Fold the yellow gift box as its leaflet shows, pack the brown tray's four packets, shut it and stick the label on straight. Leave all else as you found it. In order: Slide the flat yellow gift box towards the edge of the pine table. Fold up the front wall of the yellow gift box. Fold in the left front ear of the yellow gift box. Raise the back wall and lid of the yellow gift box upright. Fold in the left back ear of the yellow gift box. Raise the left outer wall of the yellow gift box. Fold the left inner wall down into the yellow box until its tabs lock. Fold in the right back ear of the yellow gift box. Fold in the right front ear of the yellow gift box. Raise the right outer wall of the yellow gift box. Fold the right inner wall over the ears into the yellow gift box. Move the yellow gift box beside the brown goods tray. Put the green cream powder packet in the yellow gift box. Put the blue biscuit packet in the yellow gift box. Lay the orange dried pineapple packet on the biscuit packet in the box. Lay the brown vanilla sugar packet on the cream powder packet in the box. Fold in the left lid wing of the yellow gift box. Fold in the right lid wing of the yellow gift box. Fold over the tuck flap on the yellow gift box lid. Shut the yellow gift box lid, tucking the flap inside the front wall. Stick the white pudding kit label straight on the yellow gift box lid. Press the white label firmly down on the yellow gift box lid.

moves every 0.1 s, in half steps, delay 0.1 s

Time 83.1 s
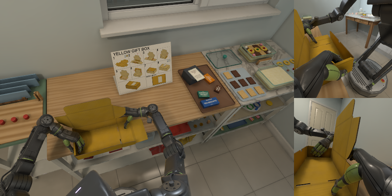C554 R472733365433563460426439527096t516487621i521605624m504606625r488607622l472605602e548708314 L418736321516582445402507483006t516454624i521434624m504432623r488433621l472413610e383695273

Ri502492502
Ri501492503
Ri501490503 Lr500501500
hold
hold
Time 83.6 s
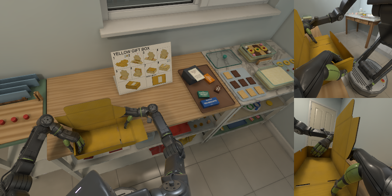C554 R471733365433563460426439528096t517487621i520601626m504606625r488607622l472605602e548708314 L418736321516582445402507483006t516454624i521434624m504432623r488433621l472412610e383695273

Lr500499500
hold
hold
Rt493498499i502493502 Lr500501500
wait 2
Lr500499500
Ri503493501
Ri503494501
Rt494498499i503495501 Lr500501500
hold
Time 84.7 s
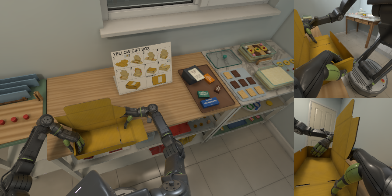C554 R471733365433563460426439528096t517487621i521599626m504606625r488607622l472605602e548708314 L418736321516582445402507483006t516454624i521434624m504432623r488432621l472412610e383695273

hold
Lr500499500
Ri502494501
hold
Lr500501500
Ri502493502
Ri502492502
Lr500499500
Ri502492502
hold
Lr500501500
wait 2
Ri502493501 Lr500499500
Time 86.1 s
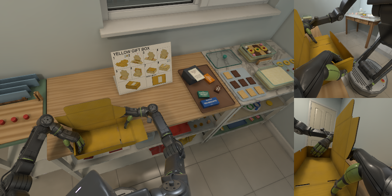C554 R471733366433563460426439528096t517487621i521599626m504606625r488607622l472605602e548708314 L418736321516582445402507483006t516454624i521434624m504432623r488433621l472412610e383695273

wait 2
Rt494498499i502493502 Lr500501500
Ri502492502
Ri502493502
Lr500499500
hold
Ri502493501
Lr500501500
Ri502494501
hold
Lr500499500
Ri502494502
hold
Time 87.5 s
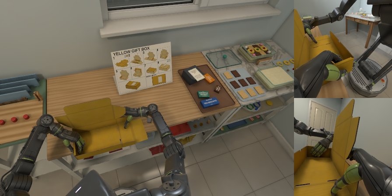C554 R471733366433563460426439528096t517487621i521599626m504606625r488607622l472605602e548708314 L418736321516582445402507483006t516454624i521434624m504432623r488433621l472412610e383695273

Ri502493501 Lr500501500
Ri502493501
Ri502494501
Lr500499500
hold
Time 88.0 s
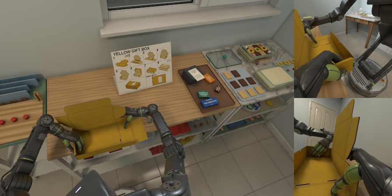C554 R472733366433563460426439528096t517487621i521598626m504606625r488607622l472605602e548708314 L418736321516582445402507483006t516454624i521434624m504432623r488433621l472412610e383695273

hold
Lr500501500
Ri502494501
hold
Ri502493502 Lr500499500
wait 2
Lr500501500
Ri502493501
hold
Ri502494501 Lr500499500
Lt503472486i499509498m500501500
Lt504466480i499513496m500503499l500499500
Lt504465479m500503499r500502500
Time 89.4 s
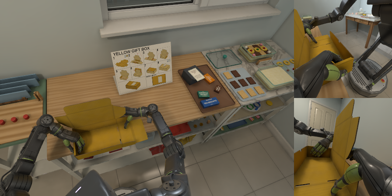C554 R472733366433563460426439528096t517487621i521598626m504606625r488607622l472605602e548708314 L418736321516582445402507483006t516454624i521434624m504432623r488433621l472412610e383695273

Lt504463479i500514495m500504499r500504499
Ri502494502 Lr500504499
Lr500501500
Ri502493501 Lt504463479
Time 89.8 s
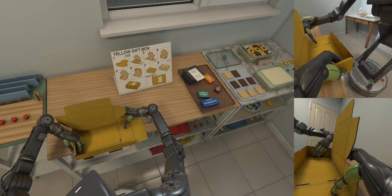C554 R472733366433563460426439528096t517487621i521599626m504606625r488607622l472605602e548708314 L417736321515582445402507483004t516453624i521434624m504435623r488436620l472411609e383695273

Ri502493501 Lr500498501
Ri502495501
hold
hold
Li499515495
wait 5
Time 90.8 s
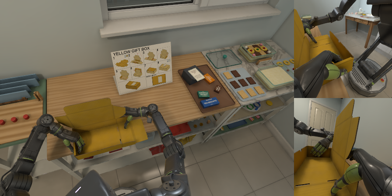C554 R472733366433563460426439528096t517487622i521599626m504606625r488607622l472605602e548708314 L417735321515582445402507483004t516453624i521434624m504435623r488434621l472411609e383695274

hold
hold
Ri502496501
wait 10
Ri503497501
hold
hold
Rt494498498
hold
hold
Ri502496501
Rt495503501i502495502m500497500r500496500l500497502 L500522498t503468482i500513496
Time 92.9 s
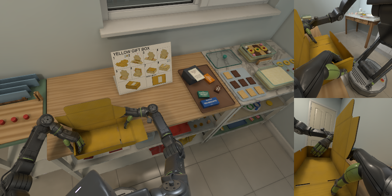C554 R472733365433562460426438528096t517488621i521600626m504606625r488607622l472605602e548708314 L417735321515582445402507483004t516453624i521434624m504435623r488434621l472411609e383695274

Rt497514503i500489501m500488500r500488500l500491505 L501512496490490497500t501486495i500505499m500501500
Rt497514503i500490500m500488500r499488500 L501494494508490503500t500501500i500499500m500499500r500499500
Rt497511503i500502499m500495500r499495500 L503468492519492506500t500503500i500497500m500497500r500497500l500497499
Rt495508504i501497501m500497500r500499500 L505440489529494506500t500505499i500496500m500496500r500495500l500495498
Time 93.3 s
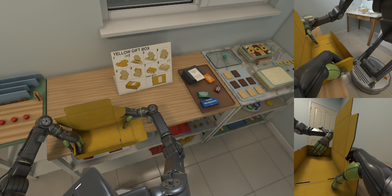C554 R471735366433562459426439528081t520499624i520595626m504595625r487595622l472597606e548708313 L417734321514587452402505481007t516455625i521432625m504434623r488434622l472411609e380696270

Rt495525498i501483500m500489500r500496500l500496502 L504426487533498508500t500520497i500486500m500485501r500488500l500491496
Rt497545488i500464498m500478499r500488501l500493503 L505426489536500509500t499541496i500475501m500478503r500482501l500488494
Rt501549482i500459493m500472496r500475500l500475503 L511440509534498510500t499544499i500471500m500474502r500471501l500490495
Rt501515495i500491499m500497499r500501500l500501500 L520458532532498510500t499536500m500476501r500475500l500495498
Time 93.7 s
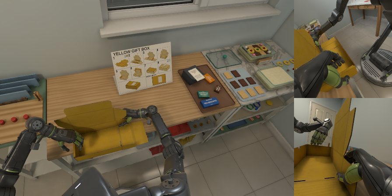C554 R471736365432562460427438527023t518537621i520572625m504578625r487587622l472590609e548709313 L418720320507597477402503481057t516485623i521411626m504414626r488417623l472400604e372694262

Rt498507497i500486497m500490499r500483499l500487500 L528472547530498510500m500484499r500483498
Rt496497501i500490498m500494500r500485499l500486498 L533478552527498509500i500496499r500492499l500499500
Rt496493503i501494499m500493500 L535496552523498507500t500503499i500497499
Rt495492503i501499500m500500501l500493499 L538516547521500507500r500499500
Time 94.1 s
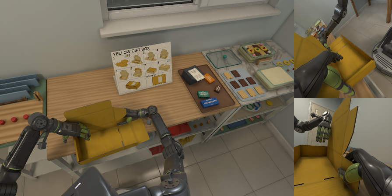C554 R471736365432561460427437528010t520540620i520565624m504565623r487566622l472569610e548709313 L424714332501600499402500479096t515511623i521396624m504394625r488393622l472397603e373692265

R504486497t495492502i501502500m500502501 L540528545519500506500t500501500
R508474499500502500500t496494502m500502501 L540530543519500506500
R531476508506518485500t497495501 L528522527
R559484517514536468500t498496501 L511508509504500501500
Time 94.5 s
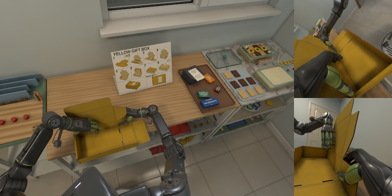C554 R472733365432562462427438529022t517530623i520566625m504567625r487564622l472566609e549709312 L432720342496599512402498479096t515513623i521394624m504394625r488393622l472396602e379694271

R576488522517548457500t499499500i500499500m500499500r500498500l500498500
R580488524518554455500t499494501i500503501m500503501r500501501l500501501
R554498513517546461500t499492500i500507501m500506500r500511500l500511500
R509514495511530476500t499481500i500519500m500517500r500521500l498521500
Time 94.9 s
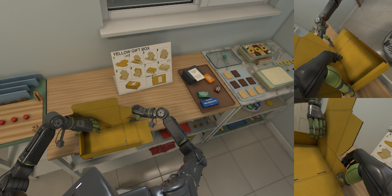C554 R489732372448585494425457550028t515525624i521568625m504569625r487564622l472566610e572705303 L433721343495599513402498479096t515512623i521394624m504394625r488393622l472396602e380695271

R487518490505514489500t500479500i500521500m500521500r500525499l500523498 L498502498
hold
Rm500507500
R500498498
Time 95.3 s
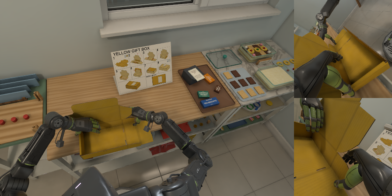C554 R489735371454589501426461556071t515504624i521590625m504590625r487590621l472591608e578702301 L433721343496599513402498479096t515512623i521394624m504394625r488393622l472396602e380695271

R500502498l500501500 L499504496
R499516496l500501500 L497522496
R497522496502494498500 L497538496
R495514493502478498500 L499546496
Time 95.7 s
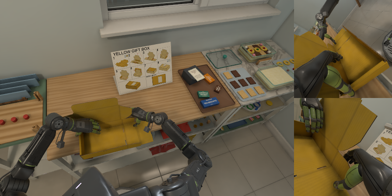C554 R489737371454589501426461555073t515503624i521590625m504591625r487591621l472593608e577703301 L433725343495599513402498479096t515512623i521394624m504394625r488393622l472396602e380696270

R491512489500462500500 L500546498
R490512487500456500500 L500550500
R490512487500456500500t498498500 L504546501502502498500t501493502
R492512487500454502500 L508528499t501490504
